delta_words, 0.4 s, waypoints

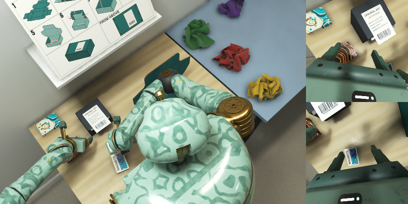R -160 1159 390, -10 97 23, 90 0 43, 81. L -345 1163 421, 4 84 54, 100 -1 -6, 93. Base. Camera 1253, -3 89 45, 100 3 0

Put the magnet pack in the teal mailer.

R left 28 down 39 near 33 tipnear 4 cw 3 tipright 2 L left 35 down 6 near 2 tipaway 1 cw 22 open 5 B500500500
